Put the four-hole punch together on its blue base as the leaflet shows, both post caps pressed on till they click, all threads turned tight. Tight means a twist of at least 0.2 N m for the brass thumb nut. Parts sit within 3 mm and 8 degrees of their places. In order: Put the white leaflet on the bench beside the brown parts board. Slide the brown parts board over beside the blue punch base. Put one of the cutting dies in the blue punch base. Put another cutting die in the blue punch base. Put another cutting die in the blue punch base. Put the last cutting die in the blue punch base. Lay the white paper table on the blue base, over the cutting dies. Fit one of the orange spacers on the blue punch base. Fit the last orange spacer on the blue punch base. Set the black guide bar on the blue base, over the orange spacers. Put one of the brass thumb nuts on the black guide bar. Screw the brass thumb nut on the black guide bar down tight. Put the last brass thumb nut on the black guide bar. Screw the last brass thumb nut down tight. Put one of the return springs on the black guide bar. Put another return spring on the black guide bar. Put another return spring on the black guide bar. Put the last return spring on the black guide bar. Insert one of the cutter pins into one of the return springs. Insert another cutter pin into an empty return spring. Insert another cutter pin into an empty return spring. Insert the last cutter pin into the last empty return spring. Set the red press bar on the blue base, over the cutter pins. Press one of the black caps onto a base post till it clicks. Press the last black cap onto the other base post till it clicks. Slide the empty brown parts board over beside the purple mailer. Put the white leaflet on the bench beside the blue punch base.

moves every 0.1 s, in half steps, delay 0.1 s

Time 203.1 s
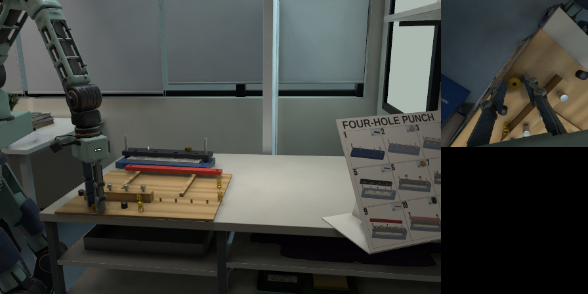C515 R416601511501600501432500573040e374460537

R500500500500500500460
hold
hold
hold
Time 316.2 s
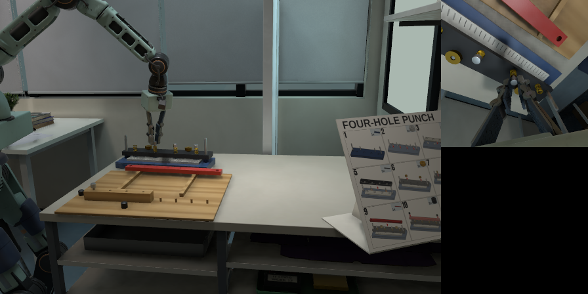C515 R439583617485596522419501442014e383461585

R500508500
R500504500
hold
R499500498500500500514
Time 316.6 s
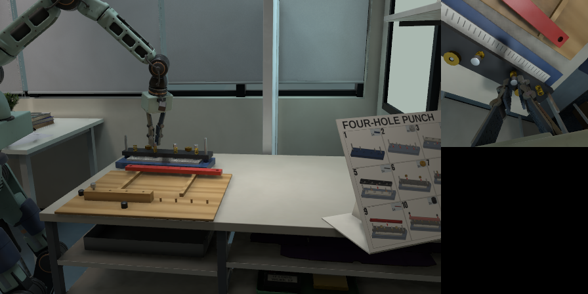C515 R439584617485596522419501442014e384462585

hold
R500500500
hold
hold
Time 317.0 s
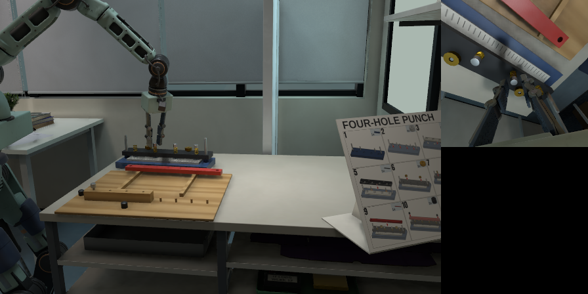C515 R439584617485596522419501442028e384462585

hold
R501488497
R502474489
R496468467
R486472443
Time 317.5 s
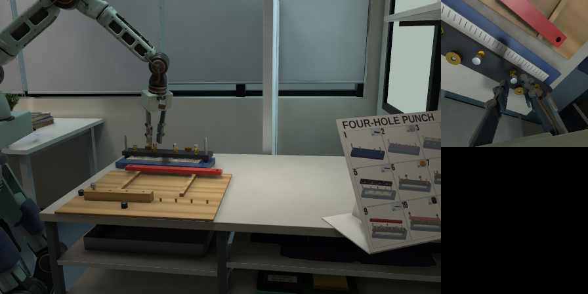C515 R439582616485596522419501442028e383461584

R476478417
R467486399
R462492390
R461496389
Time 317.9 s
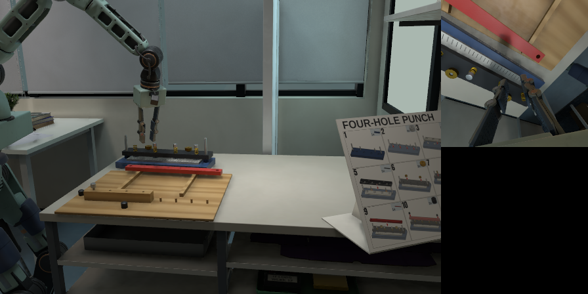C515 R435577599486596522419501442028e378454576

R461500389
R460502391
R460504393
R459508389
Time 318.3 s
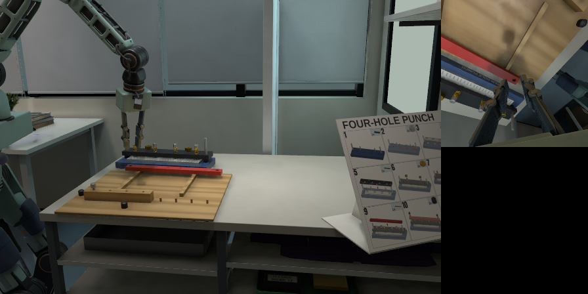C515 R426577575486596522419502442028e373450566

R459510389
R458510392
R459514394
R460518398
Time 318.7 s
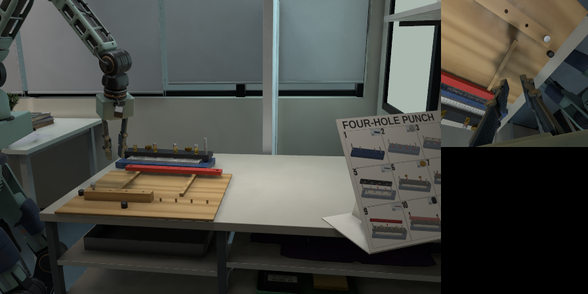C515 R419578554486596522419501442028e370449556

R464520413
R471520432
R481518458
R489516478
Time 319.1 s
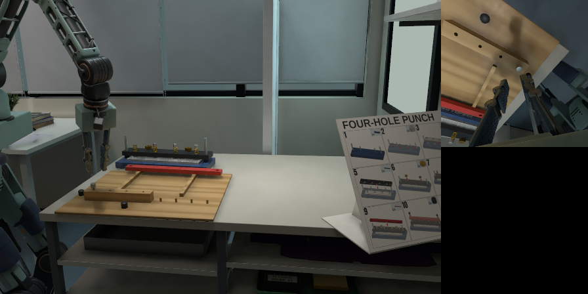C515 R410583532486596522419501442028e369451547

R495510493
hold
hold
hold
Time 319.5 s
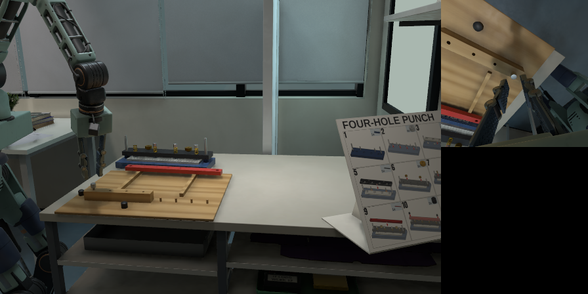C515 R409585529485596522419501442028e370453545

hold
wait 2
R498506501
R499514503
R498524505
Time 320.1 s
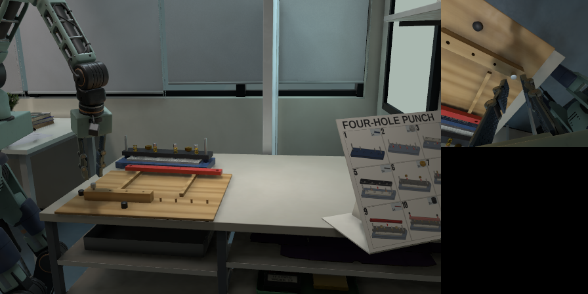C515 R409586529485597522419501442028e370453545

R496528506
R496526506
R497520503
R499514503
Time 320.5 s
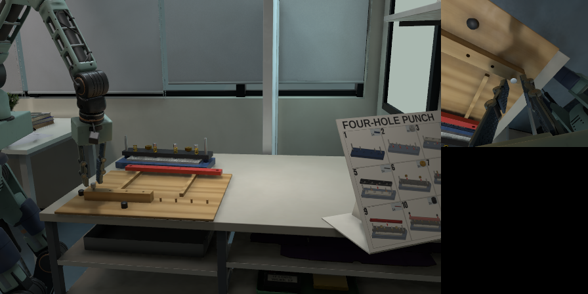C515 R408592530485596522419501442028e372455544

R499508503
R499504503
hold
hold
R500500500500502500472
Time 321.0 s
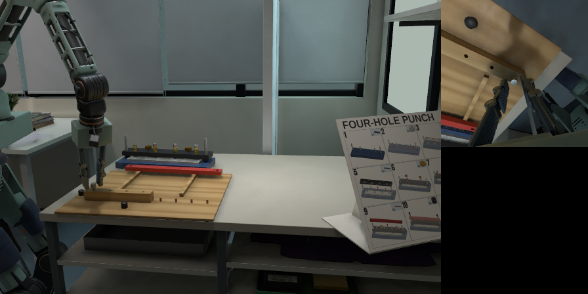C515 R408593531485596522419501442028e373456544

hold
R499500498
hold
hold
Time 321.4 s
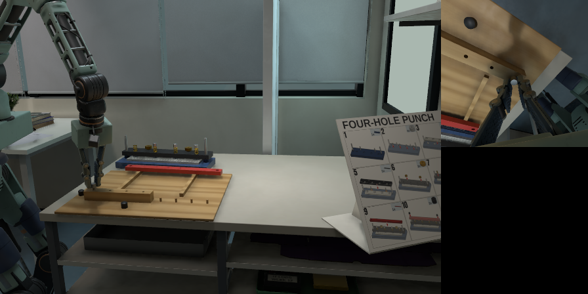C515 R408593531486596522418501443015e373456544

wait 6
R499500498
hold
hold
R499484498
R499468498
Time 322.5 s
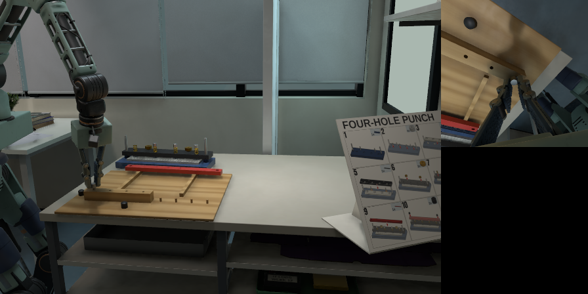C515 R408593531486596522418501443014e373456543

R501456502
R502450510
R506452538
R512460568
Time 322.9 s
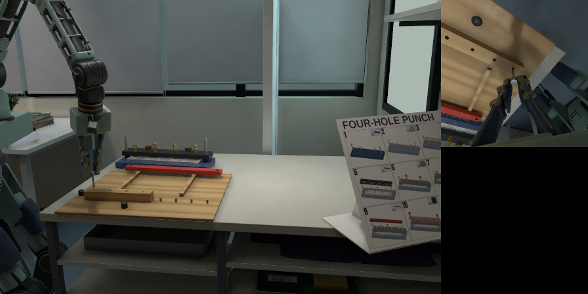C515 R408585531486597522418501442014e369451546

R514468591
R515472604
R517476609
R517480609
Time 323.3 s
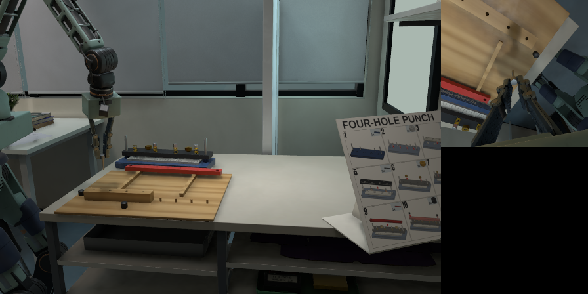C515 R411576553486597521418501442014e365445557

R518484611
R518486611
R517488609
R518490611
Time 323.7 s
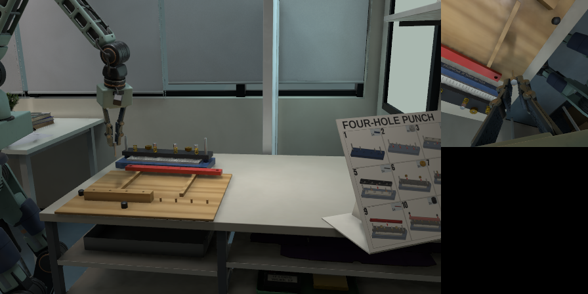C515 R414573577485597521418500442014e363443566

R518492613
R517494609
R517496609
R515500606
